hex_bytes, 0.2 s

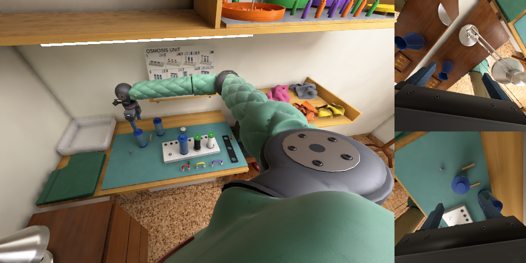R -356 611 647, 0 100 -1, -3 1 100, 80. L -639 322 -115, 0 100 0, 73 0 68, 110. Base. Head -43 46. Camera 835, 0 73 69, 100 -1 0

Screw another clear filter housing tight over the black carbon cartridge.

8A983D8DF7EB807756461800800800800800800000800800800800800
